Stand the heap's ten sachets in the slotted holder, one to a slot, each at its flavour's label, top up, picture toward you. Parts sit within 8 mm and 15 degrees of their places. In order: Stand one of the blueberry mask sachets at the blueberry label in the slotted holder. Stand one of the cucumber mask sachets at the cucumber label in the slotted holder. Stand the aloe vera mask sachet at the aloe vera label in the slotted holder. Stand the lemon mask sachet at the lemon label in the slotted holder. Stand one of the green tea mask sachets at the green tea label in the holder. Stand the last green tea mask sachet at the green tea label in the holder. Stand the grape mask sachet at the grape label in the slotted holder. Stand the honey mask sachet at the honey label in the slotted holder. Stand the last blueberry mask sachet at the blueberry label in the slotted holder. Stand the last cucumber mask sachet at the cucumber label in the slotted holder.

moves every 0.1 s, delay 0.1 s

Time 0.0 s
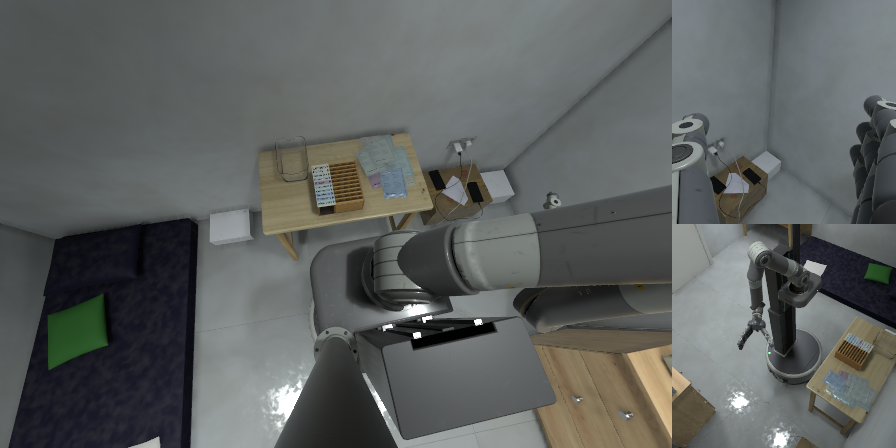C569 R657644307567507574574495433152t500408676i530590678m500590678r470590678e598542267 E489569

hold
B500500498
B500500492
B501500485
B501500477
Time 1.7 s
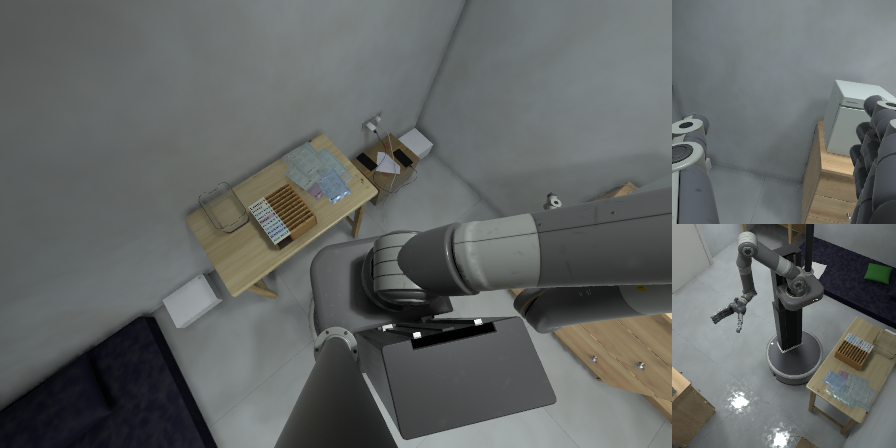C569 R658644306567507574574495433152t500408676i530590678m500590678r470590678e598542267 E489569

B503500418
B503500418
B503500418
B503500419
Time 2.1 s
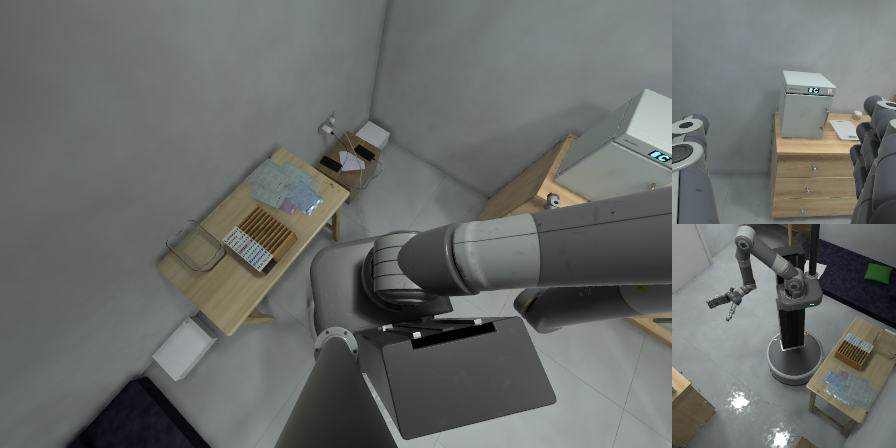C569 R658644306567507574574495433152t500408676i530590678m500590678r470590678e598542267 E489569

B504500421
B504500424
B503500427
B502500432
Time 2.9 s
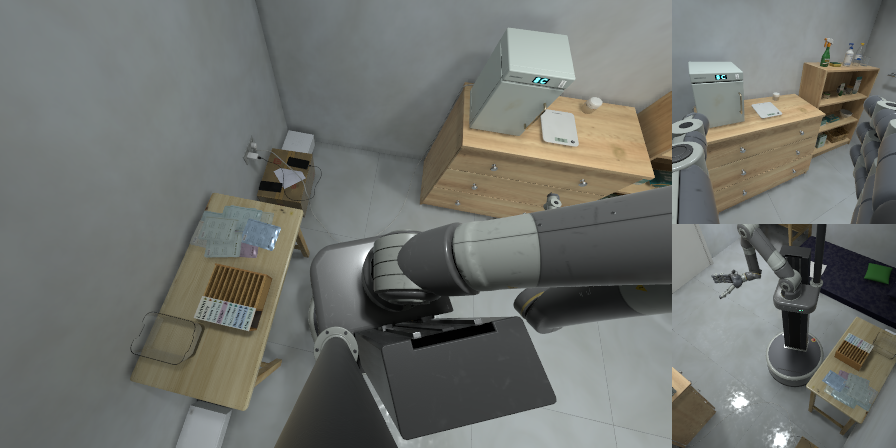C569 R658644306567507574574495433152t500408676i530590678m500590678r470590678e598542267 E489569

B501500460
R500500500 B501500467
B501500474
B501500481
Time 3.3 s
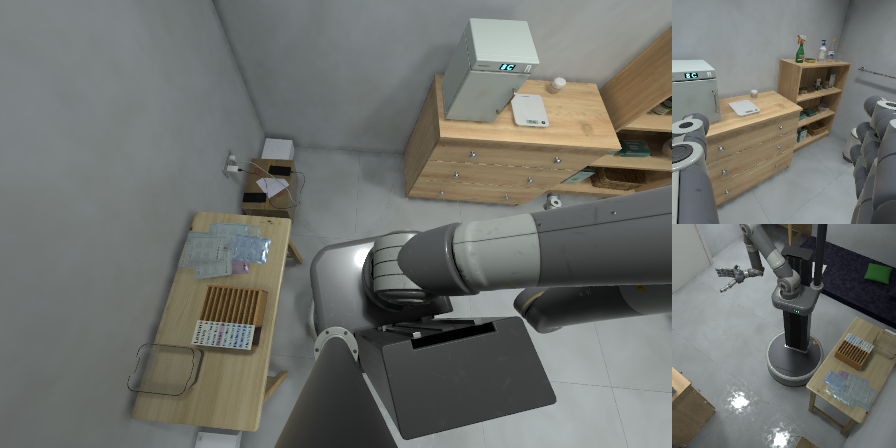C569 R658644306567507574574495433152t500408676i530590678m500590678r470590678e598542267 E489569

R500500501 B501500488
B500500496
R499499501 B494500501
B483500505
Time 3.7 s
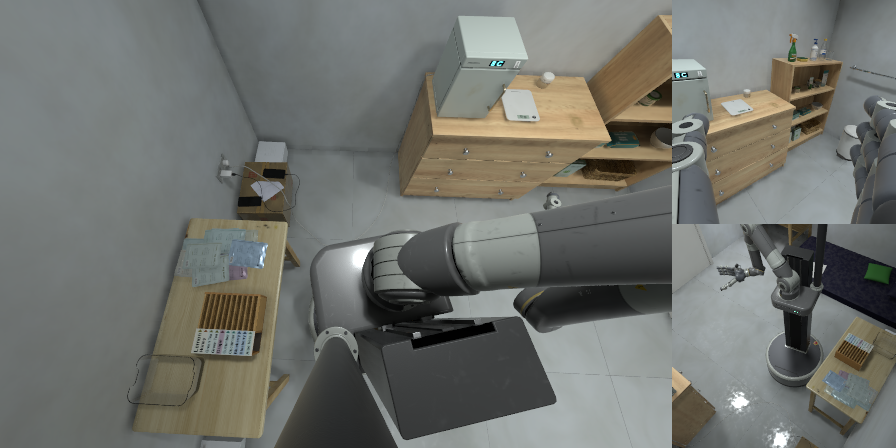C569 R657644306567507574574495433152t500408676i530590678m500590678r470590678e598542266 E489569

B472500509
B462499512
B454499514
B447499514
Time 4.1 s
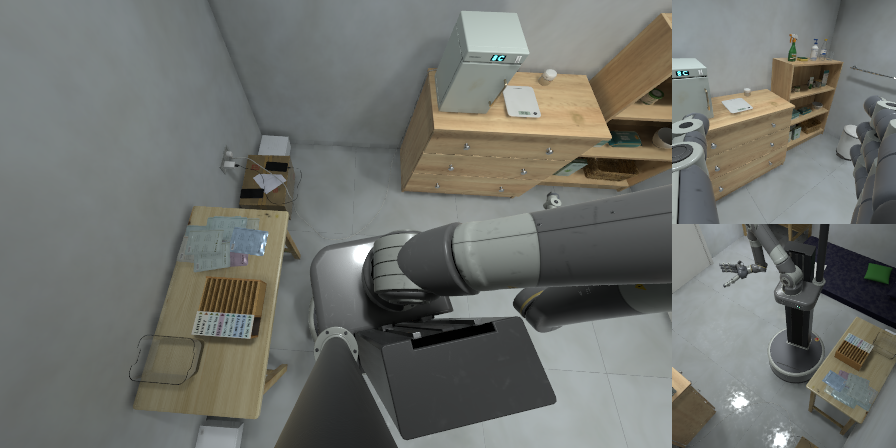C569 R657644307567507574574495433152t500408676i530590678m500590678r470590678e598542267 E489569

B441499515
B437499517
B435499517
B434499517
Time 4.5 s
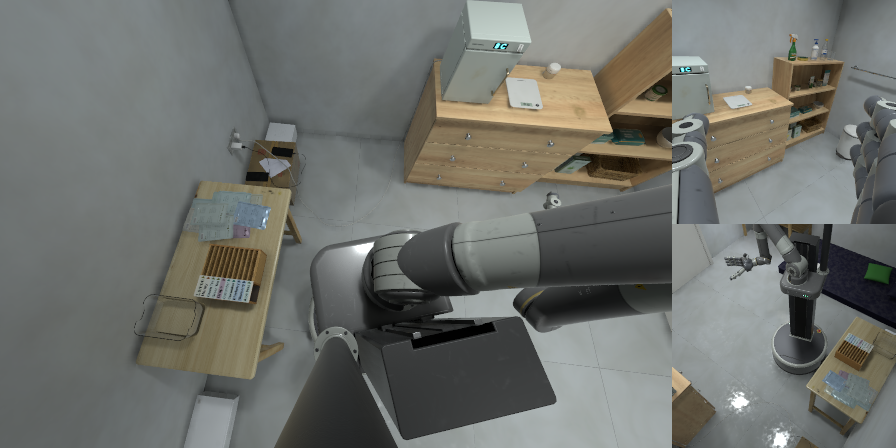C569 R657644307567507574574495433152t500408676i530590678m500590678r470590678e598542267 E489569

B436499517
B441499516
B447499514
B454499512
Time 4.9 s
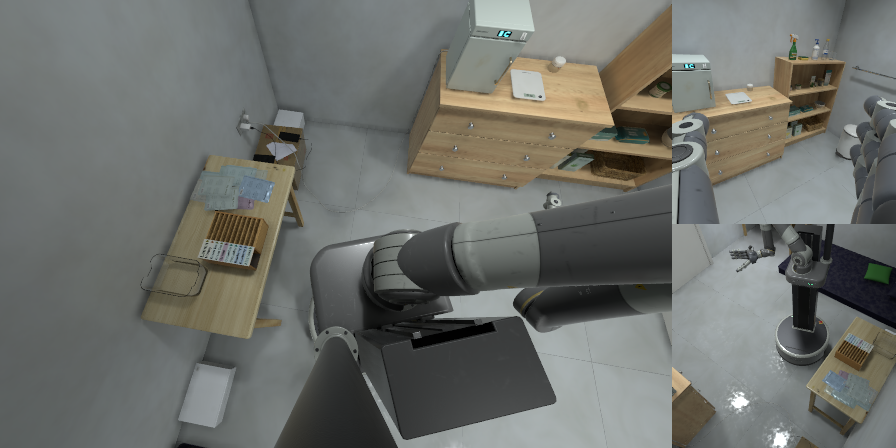C569 R657644307567507574574495433152t500408676i530590678m500590678r470590678e598542267 E489569

B463499509
B472500506
B483500503
hold
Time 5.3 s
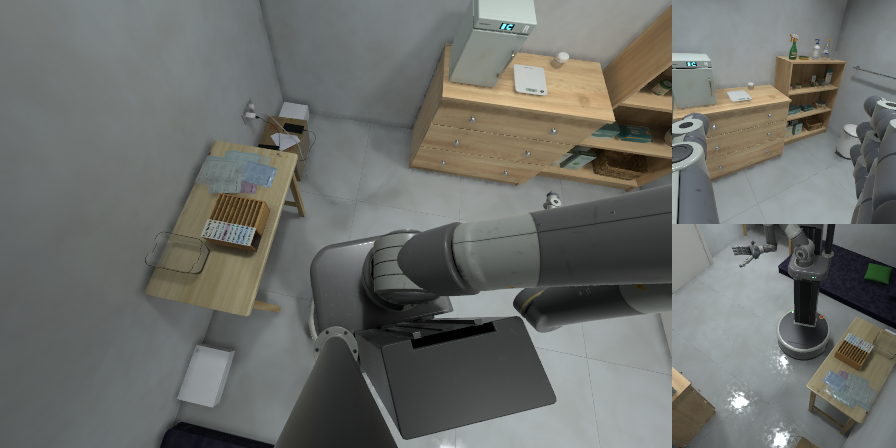C569 R657644307567507574574495433152t500408676i530590678m500590678r470590678e598542268 E489569

B501500506
B504500516
B506500527
R500500500 B508500536
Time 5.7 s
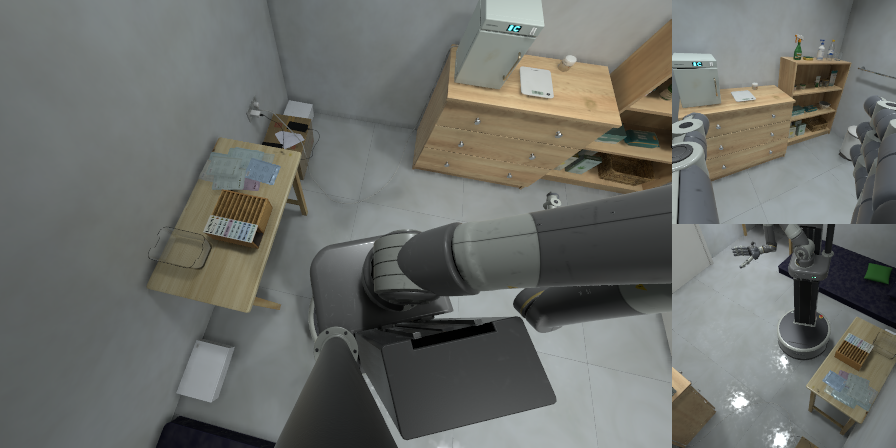C569 R657644307567507574574495433152t500408676i530590678m500590678r470590678e598542267 E489569

B510500545
R499500502 B511500553
B513500561
B515501567
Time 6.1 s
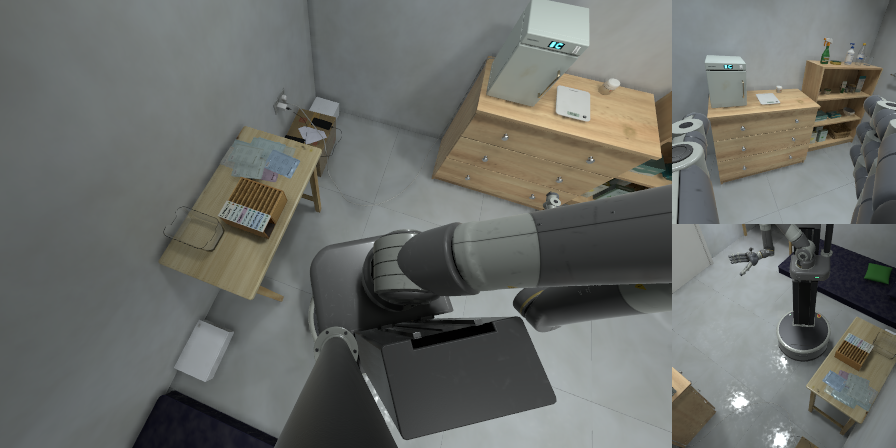C569 R657644307567507574574495433152t500408676i530590678m500590678r470590678e598542267 E489569

R500500501 B516501573
B516501576
B516501578
B517501579
